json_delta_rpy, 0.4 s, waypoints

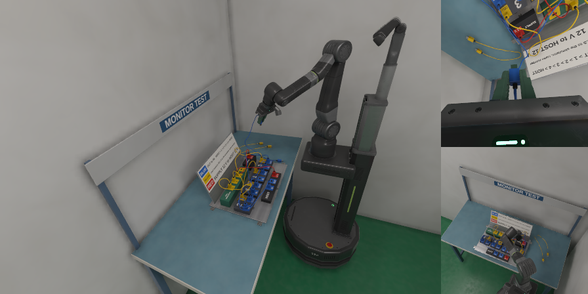R 412 169 362, 39 -20 -90, 44 90 -1, 17. Base. Camera 39 1271 920, 45 -72 -52, -88 -45 -13

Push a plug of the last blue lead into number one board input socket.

{"arm": {"position": {"x": -48.8, "y": 112.0, "z": -94.3}, "rotation": {"roll": -0.6, "pitch": -3.0, "yaw": 17.8}, "grip": 0.00}, "base": {"forward": -0.2, "left": 0.2, "turn_left": 0.0}}
